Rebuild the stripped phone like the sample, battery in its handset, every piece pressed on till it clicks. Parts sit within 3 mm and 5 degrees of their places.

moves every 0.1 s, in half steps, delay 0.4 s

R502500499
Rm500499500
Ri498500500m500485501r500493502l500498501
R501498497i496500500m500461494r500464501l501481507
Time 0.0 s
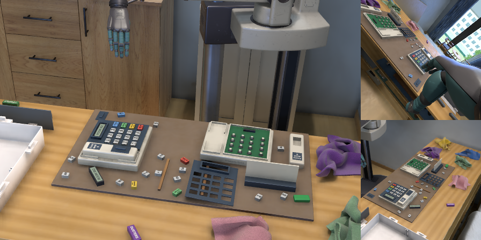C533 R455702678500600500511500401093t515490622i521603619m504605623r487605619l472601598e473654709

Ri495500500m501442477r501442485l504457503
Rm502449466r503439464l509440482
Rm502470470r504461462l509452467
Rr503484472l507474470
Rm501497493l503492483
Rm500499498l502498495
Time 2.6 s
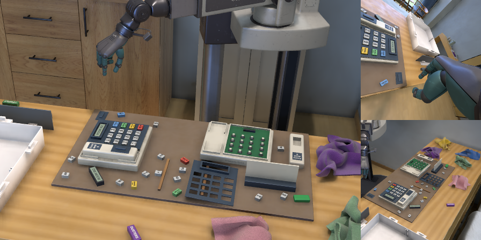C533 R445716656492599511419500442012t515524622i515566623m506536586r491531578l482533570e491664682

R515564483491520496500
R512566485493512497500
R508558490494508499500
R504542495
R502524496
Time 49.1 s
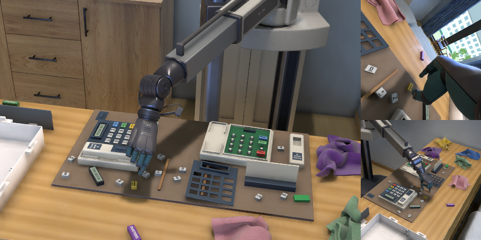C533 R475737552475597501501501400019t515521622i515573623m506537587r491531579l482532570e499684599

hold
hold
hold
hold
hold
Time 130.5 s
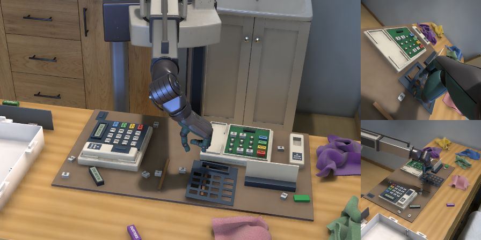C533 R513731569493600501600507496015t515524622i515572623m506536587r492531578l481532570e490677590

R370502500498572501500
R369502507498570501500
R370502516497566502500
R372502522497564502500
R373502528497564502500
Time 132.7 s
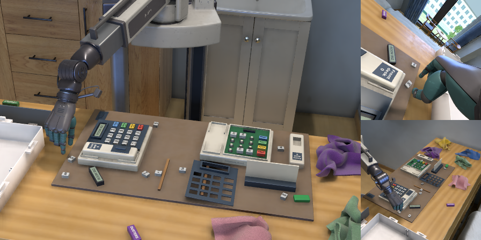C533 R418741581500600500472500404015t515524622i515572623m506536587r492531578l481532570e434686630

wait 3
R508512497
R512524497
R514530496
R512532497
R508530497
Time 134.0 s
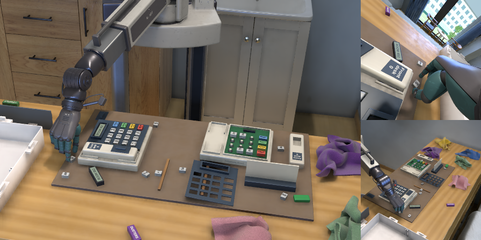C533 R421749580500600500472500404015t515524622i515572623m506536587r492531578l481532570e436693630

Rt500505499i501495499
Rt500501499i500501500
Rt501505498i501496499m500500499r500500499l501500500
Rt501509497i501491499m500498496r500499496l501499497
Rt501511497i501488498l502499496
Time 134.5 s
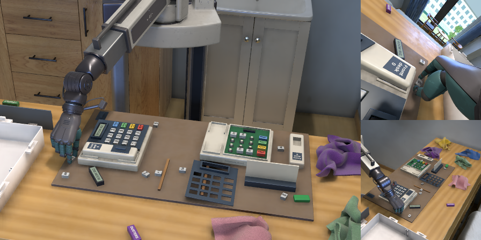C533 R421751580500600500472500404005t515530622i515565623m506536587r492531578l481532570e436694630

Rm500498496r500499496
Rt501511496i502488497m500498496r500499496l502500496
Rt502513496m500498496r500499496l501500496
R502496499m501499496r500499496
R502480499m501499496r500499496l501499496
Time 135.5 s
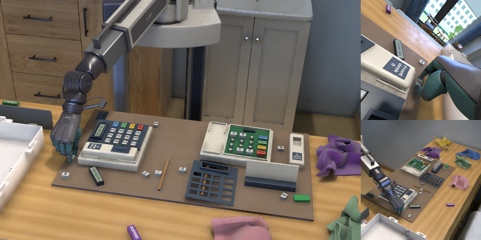C533 R421749580500600500472500404001t515532622i516564622m507533578r492529570l483531562e437693630

R623470470503460501500
R630488474502456499500
R632498480502456499500m500501498r500501498
R633502487503456498500
R633502494503454498500
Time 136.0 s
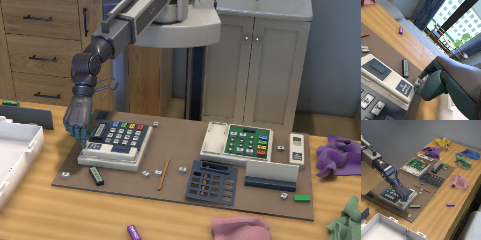C533 R440731575499600501493501400000t515532622i516564622m507532573r492528565l483531557e450677625

R633502501502454499500
R635502507502454499500
R633502513502454499500
R630502519502454499500
R630502526503452501500
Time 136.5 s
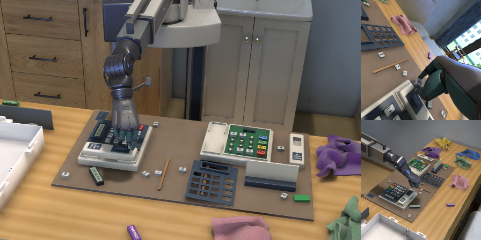C533 R472730572498600503529504404001t515532622i516564622m507533570r492529564l483531557e466676620

R627502533503452501500
R627504540503452498500
R624506547503452498500
R623508552503450501500
R616510557503450501500
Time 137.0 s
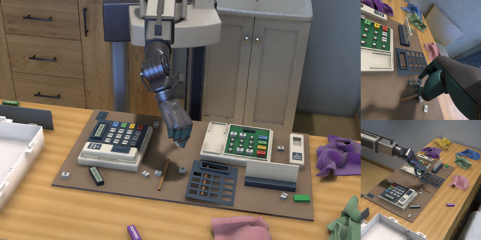C533 R511730577495600503570506429001t515532622i516564622m507533570r492529564l483531557e494676618

R604514555503454501500
R586520550502462499500
R567524543502470499500
R541528528500480500500
R519528514500488500500
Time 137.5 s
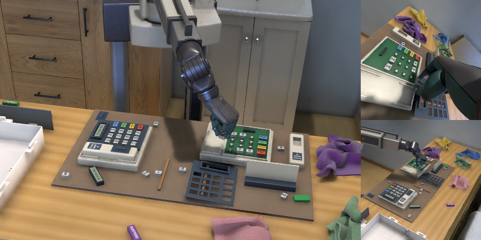C533 R541731590492600503592508462001t515532622i516564622m507533570r492529564l483531557e513676620

R505518504
hold
hold
Rt503512496
hold
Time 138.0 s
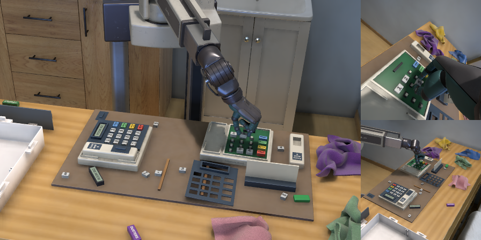C533 R556738599491600501599509487001t515532622i516564622m507533570r492529564l483531557e526682623

hold
hold
hold
hold
hold
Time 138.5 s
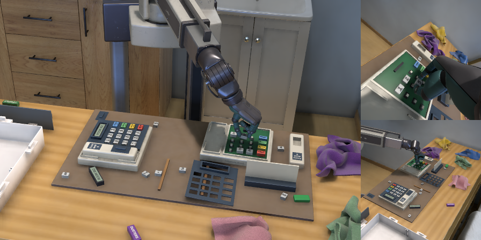C533 R556738599491600501599509486001t516532622i516564622m507533570r492529564l483531557e525682623

R497498499
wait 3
R497502499500498500500
R492504503499494498500
R490506504498492497500
R492508503498494497500
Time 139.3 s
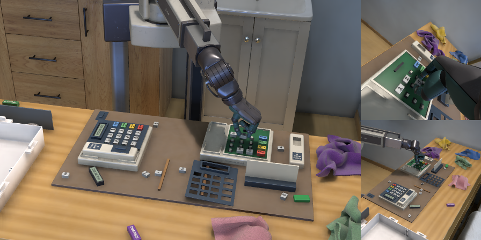C533 R556738599491600501599509486001t516532622i516563622m507533570r492529564l483531557e525682623

R497510502t501512496
R498510501
R499508498
R499508498
R499506498
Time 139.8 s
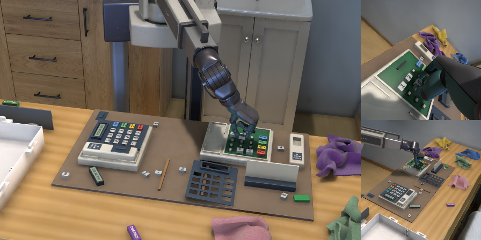C533 R555740600493600499599507491001t516532622i516563622m507533570r492529564l483531557e524683623

R499506498
R499506498
hold
hold
Rt501510497i501489498
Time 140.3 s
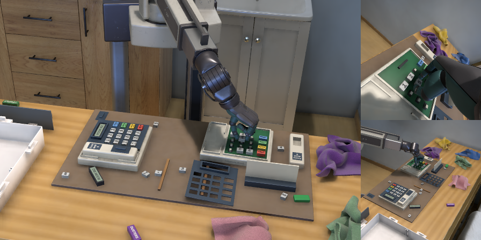C533 R555742600493600499599507491001t516532622i516563622m507533570r492529564l483531557e524685623

Rt500505499i500495499
Rt500499500i501500500r500500501
Ri500501500r500500501
Rt500499500r500500499
Ri500501500r500500499
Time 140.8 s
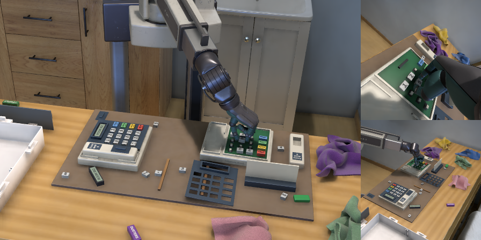C533 R555743600493600499599507491001t516532622i516564622m507533570r492529564l483531557e524686623

Rt500498500i500502500
hold
Rm500500501r500500501
Rt500496500i500502500m500502505r499501505l500499505
Ri500502500m499501510r499501506l500500508
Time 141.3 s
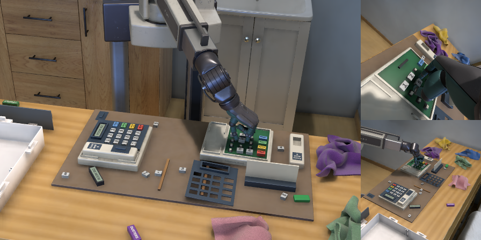C533 R555743600493600499599507491004t516530622i516566623m507533570r493529565l483531557e524686623

Ri499502500m500500509l500500506
R502500499t499498500i499502500m499502509r500500505l500502508
R502498499t499497500i499503500m500503507r500500505
R499494498t500497500i500504500
R496482498499500503500t500498500m500501503r499501502
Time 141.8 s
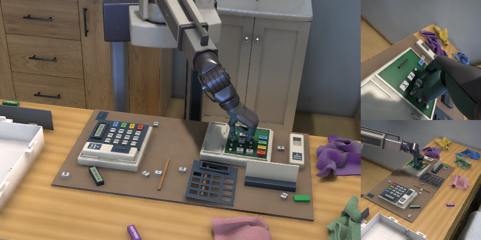C533 R555743600493600499599507491010t515526622i516569623m507534577r492530570l483530562e524686623

R493470497500500504500t500502500i500505501r499502502l500501503
R479474497503500508500t500504500i500499500
R462490496504500510500i500497500
R468500494503500508500t500501500
Rt500505499i500494500m500499499r500499498l501500499
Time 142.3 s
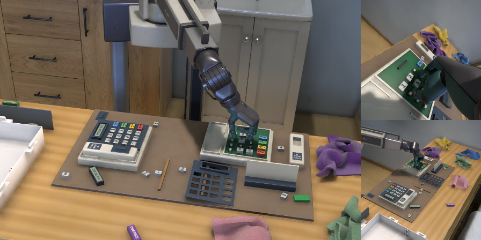C533 R555740600492600499599508491016t515523622i515572623m507536586r492530577l482532568e524684623

R496500498t500501500i499500500m500500501r500500499l500500501
Rt500499500i500499500m500500501l500500501
Rt500499500
Rt500499500i500499500
hold
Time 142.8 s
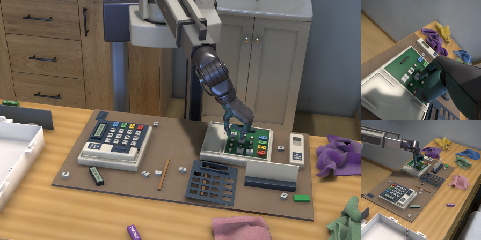C533 R549738600486599501599514491009t515528622i515568623m506536586r491531578l482532570e522681622

hold
R498506497502500499500
R498512497
R498514497
R499514498
R499514498
R497518499501500502500
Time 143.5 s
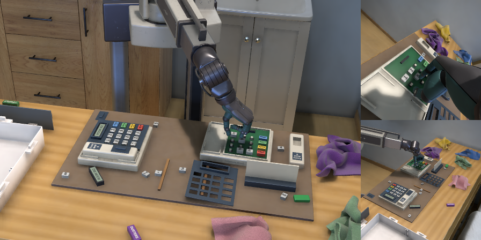C533 R549739600486599501599514491010t515527622i515568623m506536587r491532578l481532571e522681622

R497520499
Ri500502500
Ri500503500
Ri500504500
R496516500
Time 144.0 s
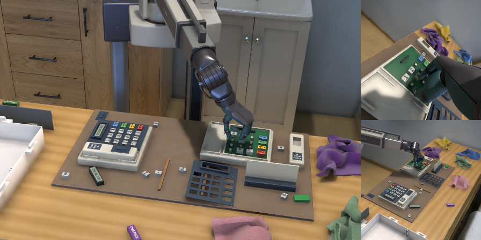C533 R549740599487599501599513491009t515527622i515566623m506536587r491532578l481532571e522683621

R496506500i500505501
R496496500
R497484499
R502474499501502502500
R523470492500518500500i500499500
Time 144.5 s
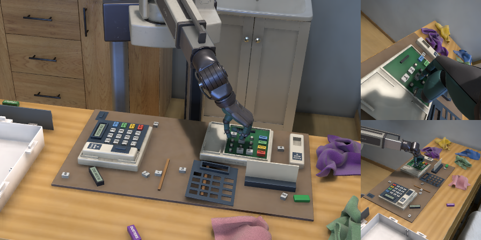C533 R550740599488599501599513491009t515527622i515566622m506536587r491532578l481532571e522683621

R551472487501536497500i500498500
R575480481498556494500
R589486477496570493500
R590492478496578493500
R580496485494582494500
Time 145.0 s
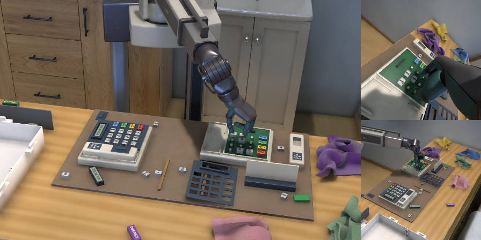C533 R553735599487599503597514482011t515527622i515570623m506536587r491532578l481532571e523679622

R568498492494584494500
R555500501491582494500
R541506509491580496500
R529512520492576498500
R518520524492566498500
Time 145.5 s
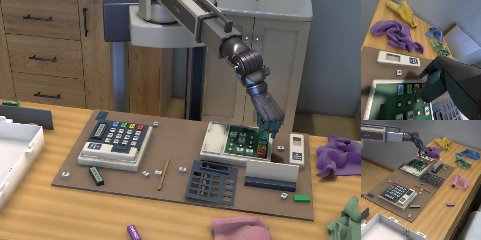C533 R575732594494600507565509425010t515527622i515569623m506536587r491532578l481532571e543677630

R509526525493554500500
R503532519497534499500
R499532510500518500500
R499520503
hold
